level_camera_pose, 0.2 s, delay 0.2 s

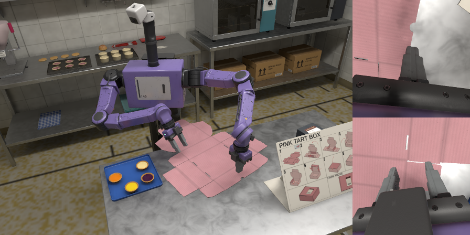R -35 913 1148, 41 86 -30, -63 4 -77, 50. L 232 916 966, 0 100 1, 59 0 -81, 0. Base. Camera 1838, -4 54 84, 100 7 0
R491728537541586470437504423050 L558729491500600501559500419000 B500500500

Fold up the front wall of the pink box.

R510740531549582469447500415050 L560734489500600500559500419000
